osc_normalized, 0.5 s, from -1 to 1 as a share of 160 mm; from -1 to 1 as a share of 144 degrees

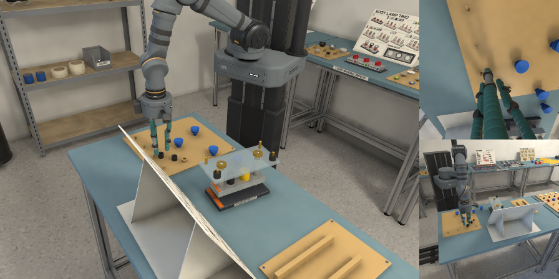R 494 -62 42, 0 0 -100, -96 -27 0, 35. Base. Camera 1168 622 678, -69 -48 -54, -58 81 2

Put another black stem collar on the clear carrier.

[-0.008, 0.008, -0.154, 0.000, 0.000, 0.000, 0.45, 0.000, 0.000, 0.000]
